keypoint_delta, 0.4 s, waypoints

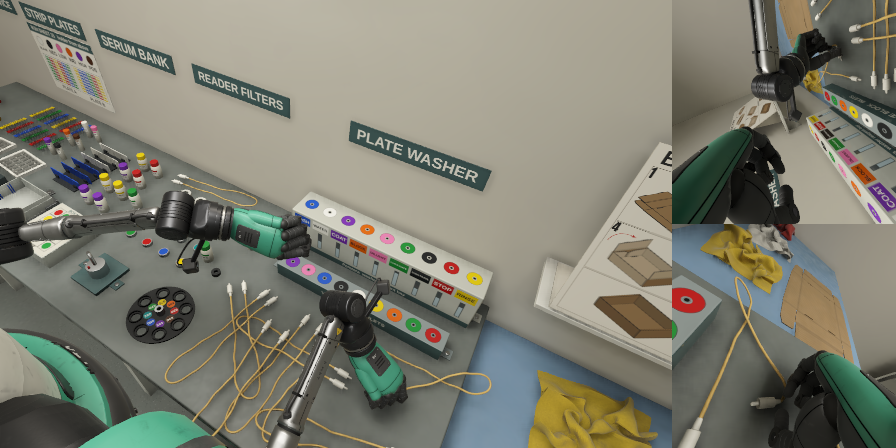R 132 742 295, -2 100 0, 75 1 -66, 6, tips 17 32 106, 18 62 107, 6 44 74, -10 40 66, -21 39 60. L -29 513 491, 67 33 66, -71 1 71, 6, tips 17 -32 106, 18 -62 108, 6 -44 74, -10 -40 66, -21 -39 59. Base. Camera 754, 5 70 71, 100 -7 0

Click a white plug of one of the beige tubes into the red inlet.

R502501498505501496496501504t500505500i501491501m500499500r500501500l500500499 L500500500t500500500i500500500m499500500r500500500l500500500 B500500500
